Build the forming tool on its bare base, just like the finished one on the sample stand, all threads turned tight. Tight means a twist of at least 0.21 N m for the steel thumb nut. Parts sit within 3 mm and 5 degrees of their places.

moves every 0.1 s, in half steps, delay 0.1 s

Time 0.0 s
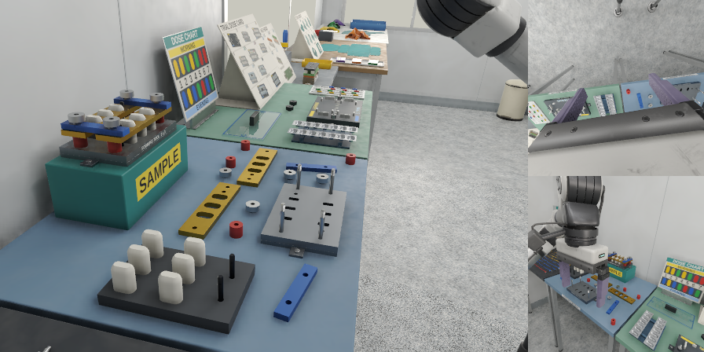C526 R614527494500600501487501401110e573506422

hold
B504503500
B514509500
B527518500
B539526500
B547531500
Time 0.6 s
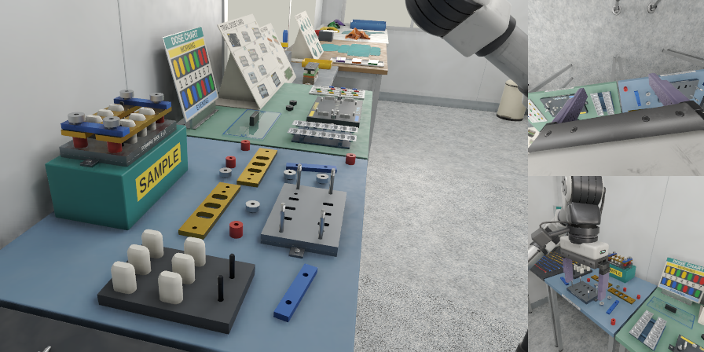C526 R606526491500600501487501401110e567506420

B548532500
B544529500
B535523499
B523515499
hold
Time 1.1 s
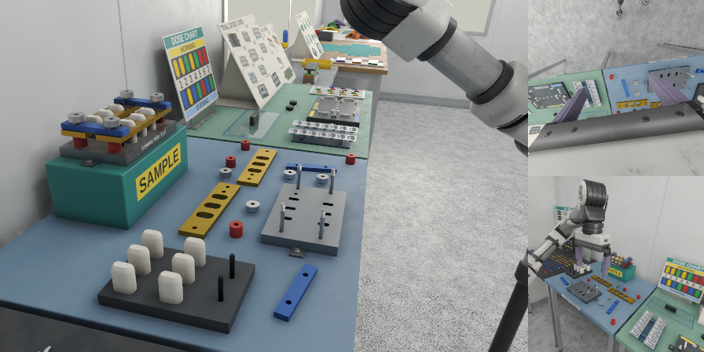C526 R582527479501600501487501401110e542506408

hold
hold
hold
hold
hold
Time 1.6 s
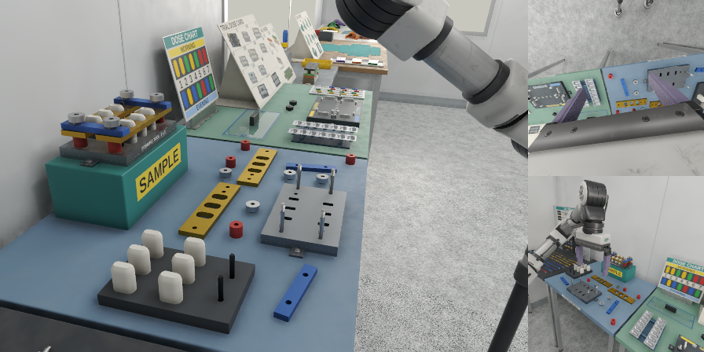C526 R581527479500600501487501401110e540506407

hold
R497494497500498500460
R491490492500494500460
R478500478500480500460
R462516462500466500500
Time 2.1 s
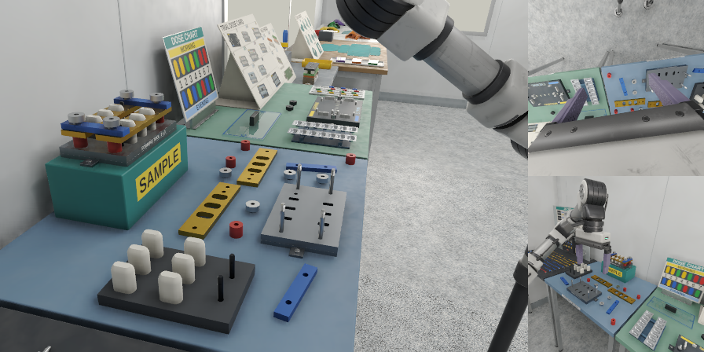C526 R580525478500600501490501401106e540506406

R444530445500450500460
R432538434500440500460
R427540429500436500460
R427540429500436500472
R426540427500434500500
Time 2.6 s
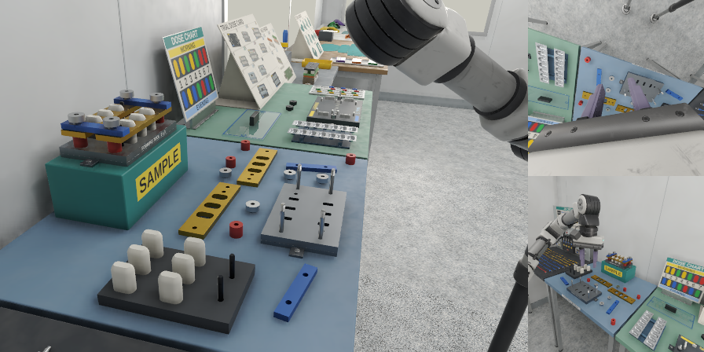C526 R564534462500600501538501408034e541511384

R426540427498434501500
R427540429498436501500
R427540429500436500500
R427540429500434500500e543516425
R427540429500434500500e544512435
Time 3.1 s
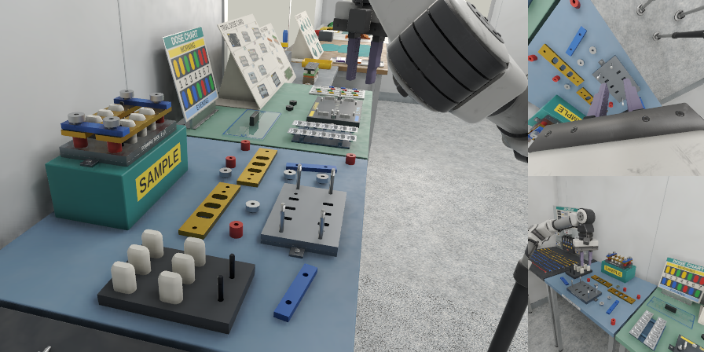C526 R544545443500600501584500445028e549518360

R427540429498436501500e543510444
R427540429498436501500
R427538429498436501500
R427540429500436500500
R427540429500434500500
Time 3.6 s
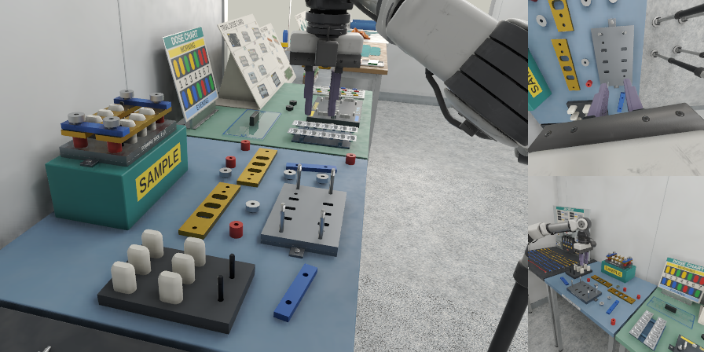C526 R525555425501600500600499501028e559521345

R427540429499434503500
R425540430499436503500
R425540432498436501500
R427542429500434500500
R427542431498436501500
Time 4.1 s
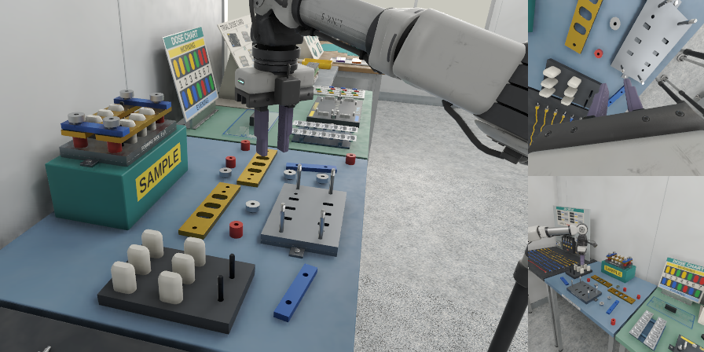C526 R505566406501600500582499557028e564523340

R427540431498436501500
R426538434499436503500
R431536436499442503500
R440534446498450501500
R455528458500460500500
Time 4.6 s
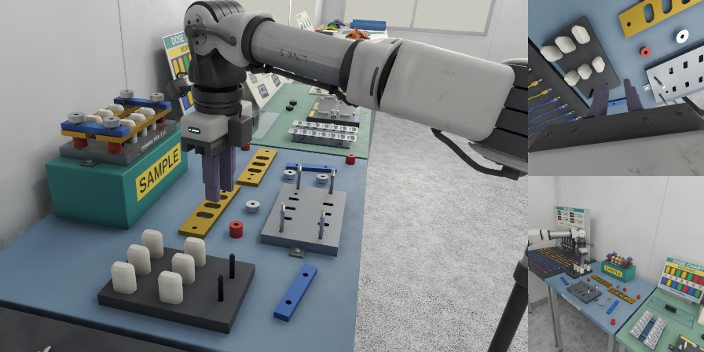C526 R486576388500600500539500592028e563526340

R467524471501470502500
R482522485499484503500
R492520496
R499512503
hold
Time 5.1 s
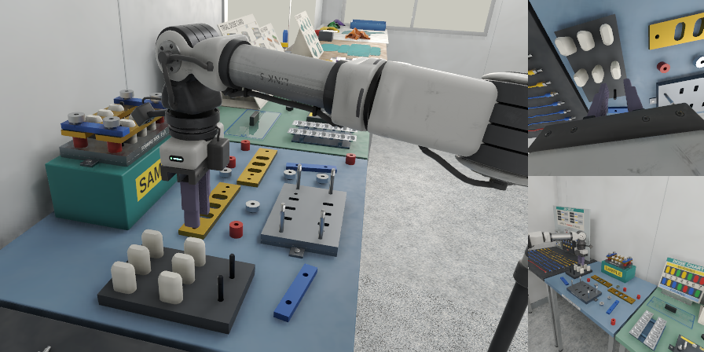C526 R480582382500600500521500598028e561529340

hold
hold
R498512501
R496524501
R494540502503502501500
R492550502
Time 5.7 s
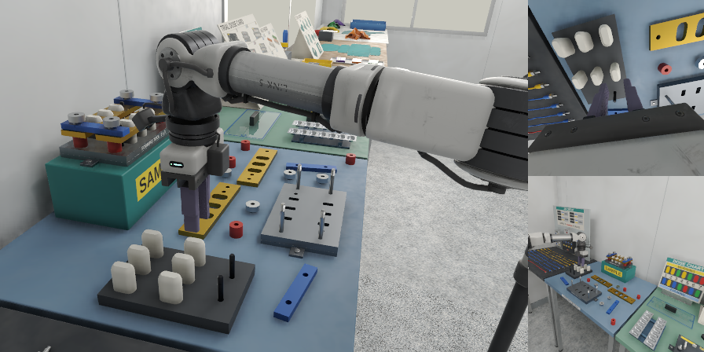C526 R480584383500600500521500598028e560531340

R494552502
R498546501
R500534500
R500522500501500502472
R500512500
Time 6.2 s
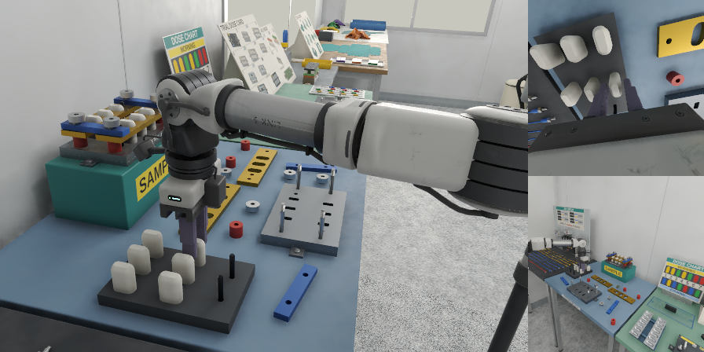C526 R479596383499600501522500598028e559537339

R500506500
R500502500
hold
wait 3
R500486500
R501466502
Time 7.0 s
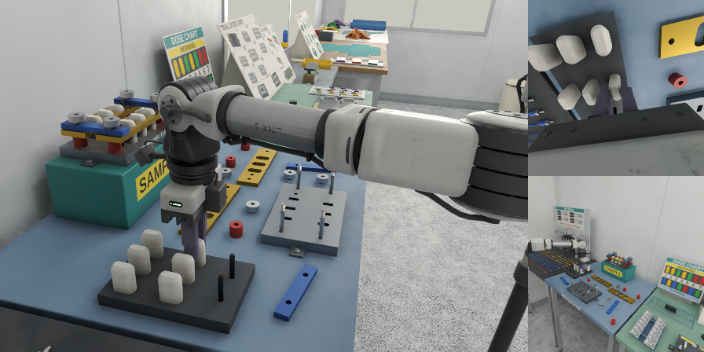C526 R479598383499600501522500598018e559537339

R508438510
R519422525
R538438551
R556468574
R564494587
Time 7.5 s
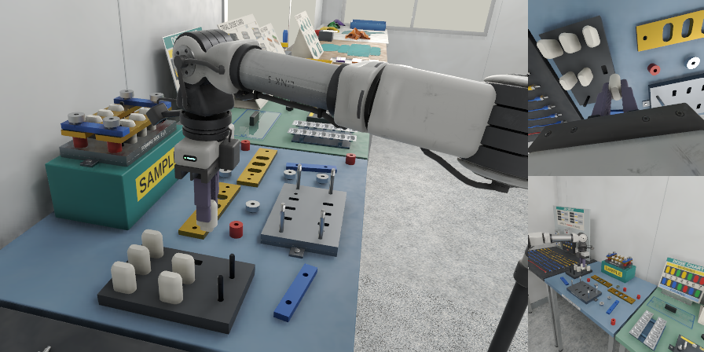C526 R485583391498600501522500598018e561530340

R567502590500498500500
R567506590
R568506592
R568504592
R567504590
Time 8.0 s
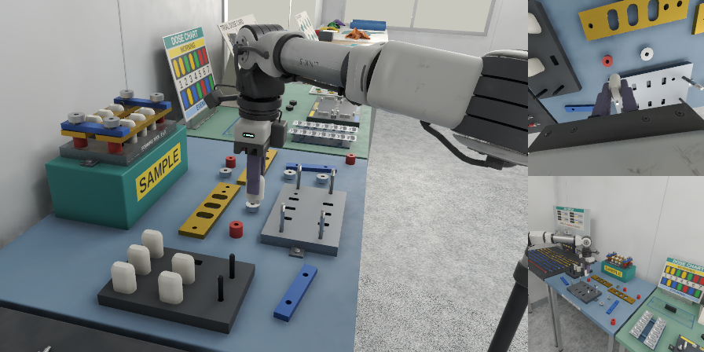C526 R502584414498600500521500598018e560525342

R564506588
R560508581500500500500e471494533
R549514566
R534522548
R518526524
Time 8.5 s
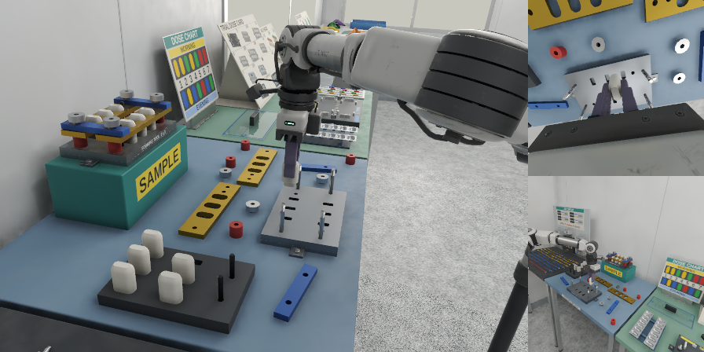C526 R517587435498600500521500598018e554523350

R507522508
R501514502
hold
hold
hold
R501504497
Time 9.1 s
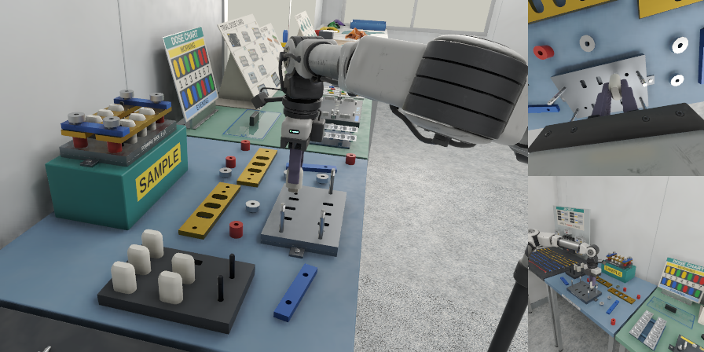C526 R519591437498600501521500598018e551524352

R502510499
R502512499
R502512499
R502510499
R500508500
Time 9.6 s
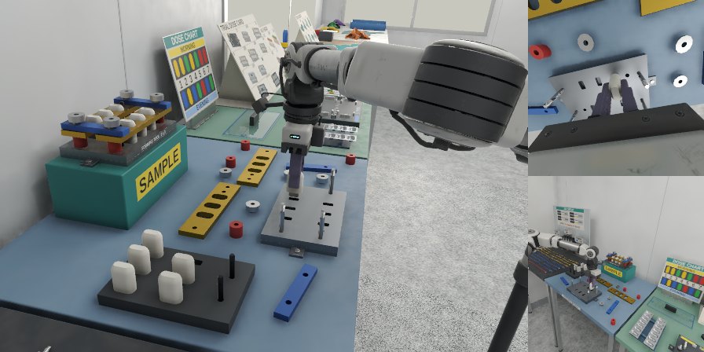C526 R519593436498600500521500598018e551525352

R501512502
R501516502
R500518500
R500516500
hold
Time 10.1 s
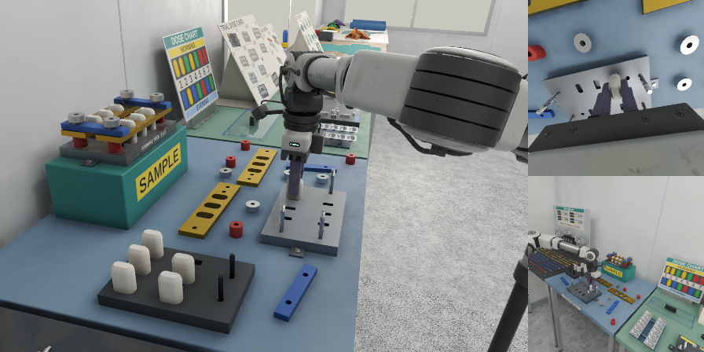C526 R519597437498600501521500598018e551527352

hold
hold
R500502500500500500510
hold
hold
R500500500
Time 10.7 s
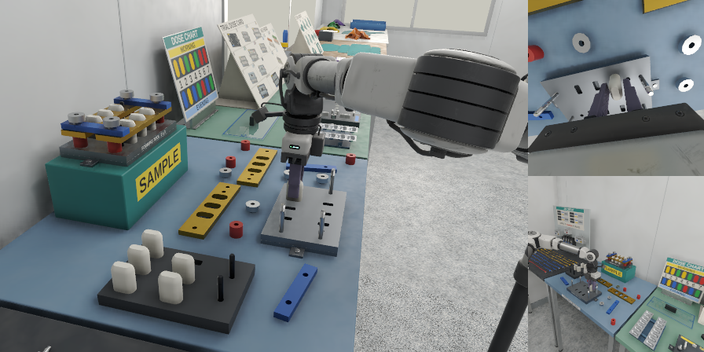C526 R519598437498600501521500598028e550527352

R500492500
R500478500
R499452498
R497424497e512476498
R483416487e508500491
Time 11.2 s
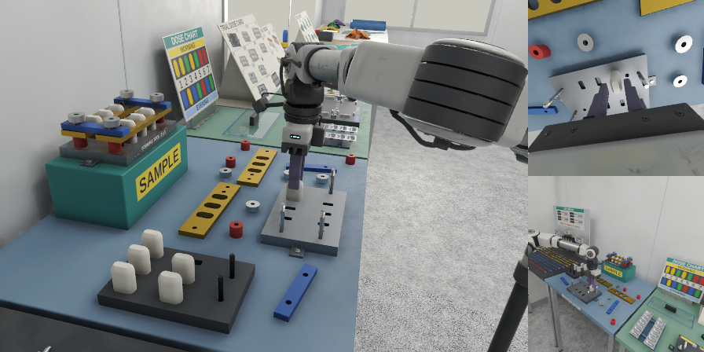C526 R519591437498600501521500598028e551525352

R463426470e508512485
R444450451e510510484
R429476437
R421496431
R418504430
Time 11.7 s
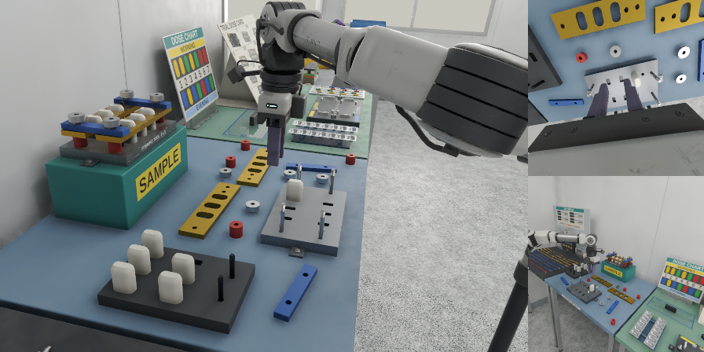C526 R507577425498600501521500598028e554526348

R418504430
R420504429e498504501
R420504429500500500500e496498506
R418502430e489504510
R418502430
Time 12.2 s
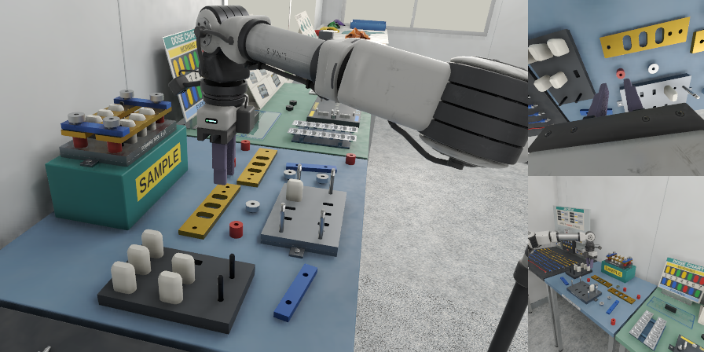C526 R485578407499600501521499598028e554528347

R418504430498500501500
R422506435
R428510439
R444522451
R465536469
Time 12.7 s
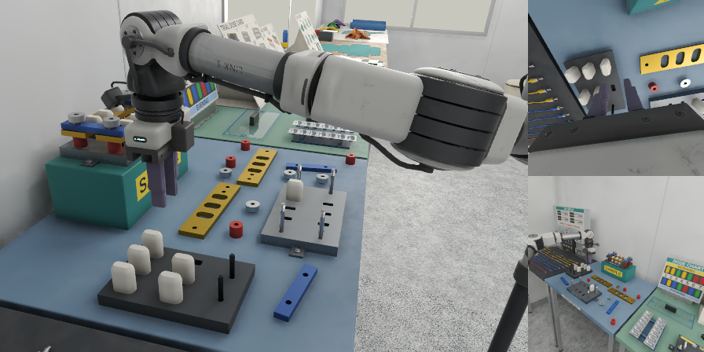C526 R465579389499600501521500598028e549531352

R481542485
R493534498
R498520501500500500500
hold
R500502500
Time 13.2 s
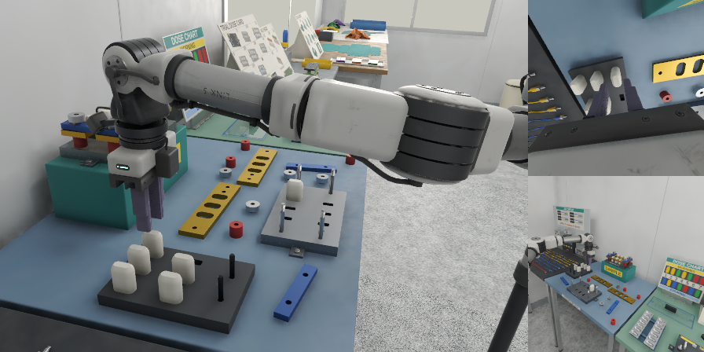C526 R462587386499600500521500598028e547536353

hold
hold
R500512500
R501526502
R501538502
R501542502
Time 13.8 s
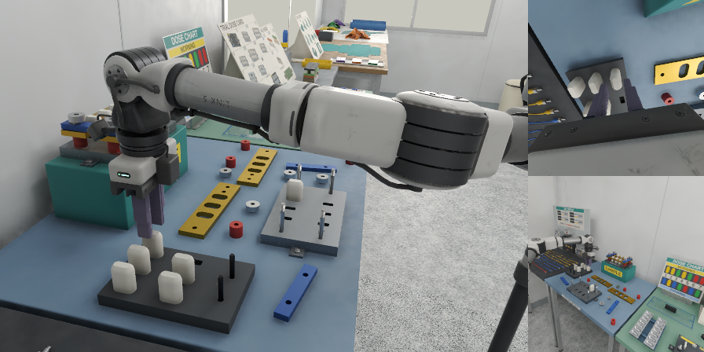C526 R462591387499600500521500598028e546537353

R500536500
R500526500500500500472
R500512500
R500504500
hold
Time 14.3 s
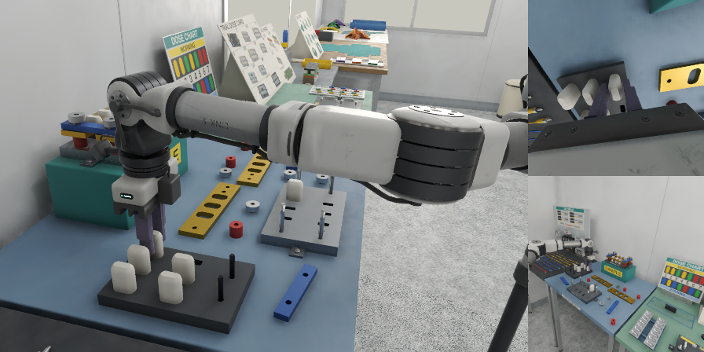C526 R462597387499600500521500598019e546541352

hold
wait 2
R500484500
R500462500
R503430503
R514412510
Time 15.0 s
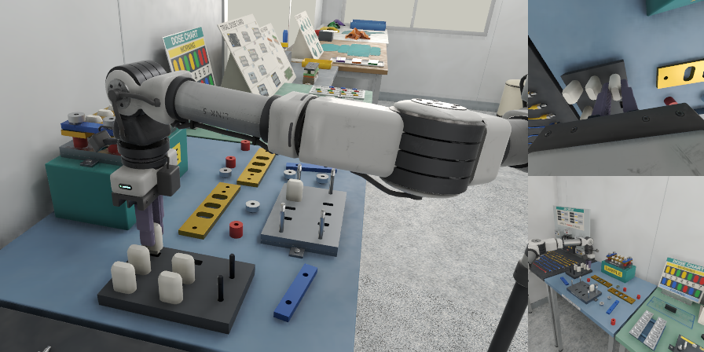C526 R462592387499600500521500598018e546539352

R538420528
R563448545
R580476558
R589494566
R594504568
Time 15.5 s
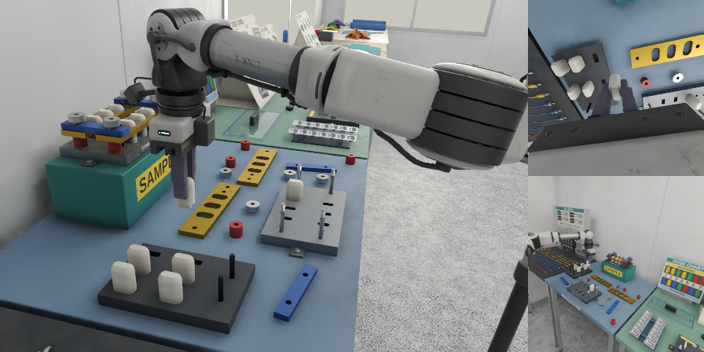C526 R476578397498600500521500598018e552530349

R594506568
R594504568
R594504568
R594504568
R591506567
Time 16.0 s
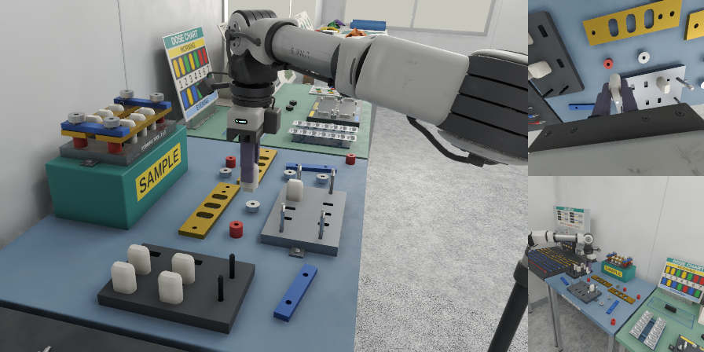C526 R500579415499600500521500598018e558526344

R578518559
R563532547
R541546531e490520501
R523554518
R509546508
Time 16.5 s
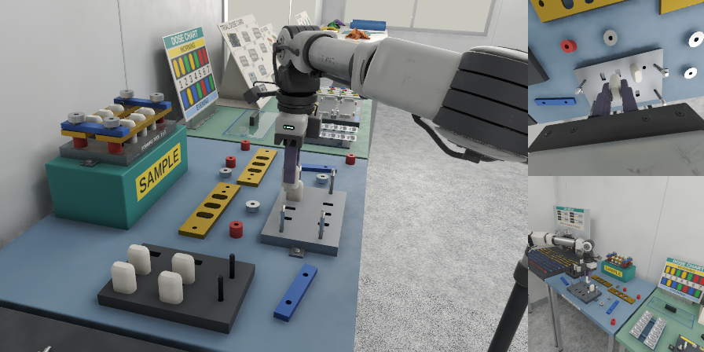C526 R517587427500600500521500598018e557525345

R503530501
R500516500
hold
R500500500
hold
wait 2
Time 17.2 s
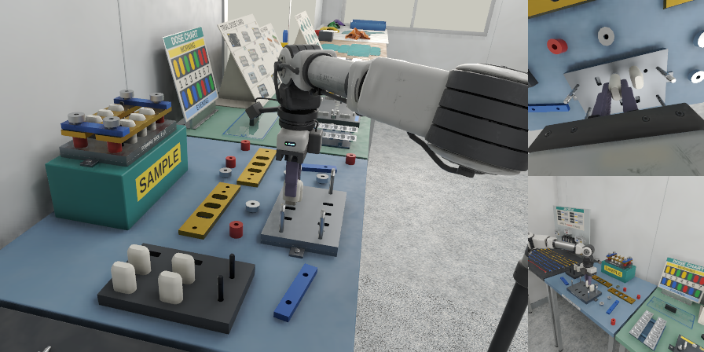C526 R517593427500600501521500598018e556529345

R500506500
R500512500
R500516500
R500516500
R500516500
R500516500
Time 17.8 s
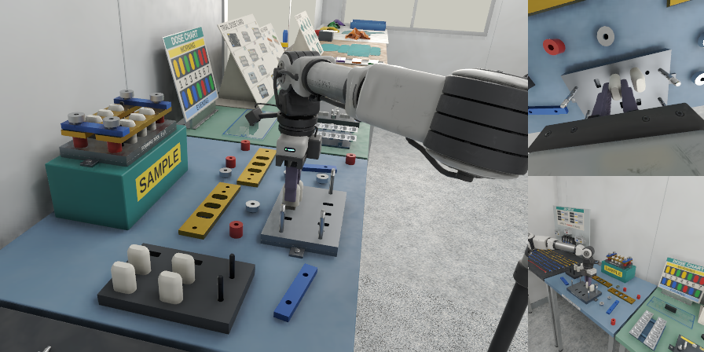C526 R517596427500600500521500598018e555530345

R500512500
hold
hold
R500502500501500502510
hold
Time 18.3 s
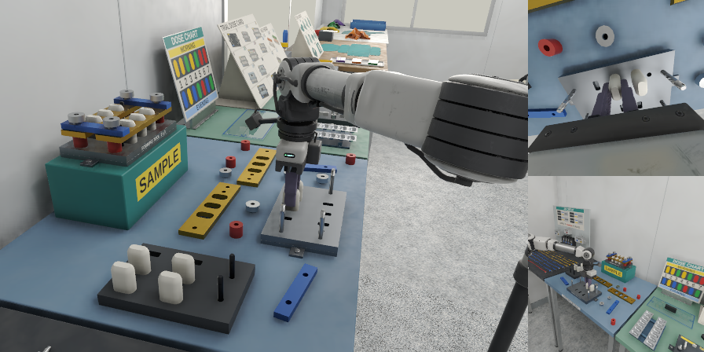C526 R517598427500600500521500598018e555531345

hold
hold
R500492500
R500476500
R499452498
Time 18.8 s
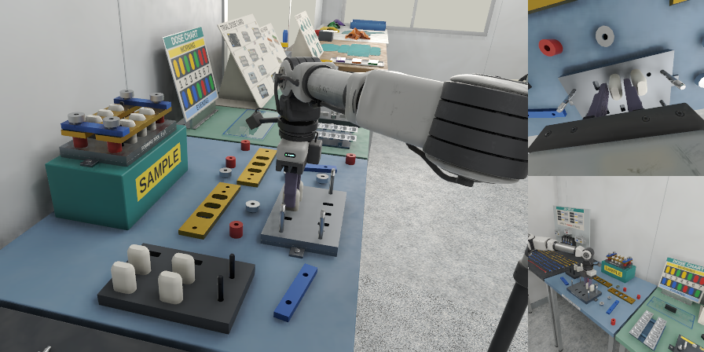C526 R517597427499600501521499598028e555531345

R497424497
R486416483
R471426461
R455452439
R444480424
